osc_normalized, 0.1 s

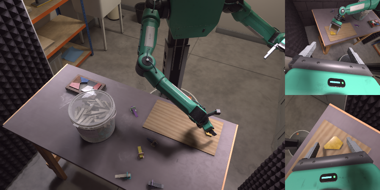R 691 -12 65, -10 56 -82, 99 17 -1, 95. L 556 318 386, 34 -71 -62, -88 -47 5, 110. Base. Camera 1322 -503 1149, -65 10 -76, 15 99 0

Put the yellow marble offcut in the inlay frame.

[-0.002, -0.001, -0.049, -0.002, -0.006, 0.007, -0.72, 0.000, 0.000, 0.000, 0.000, 0.000, 0.000, -1.00, 0.000, 0.000, 0.000]
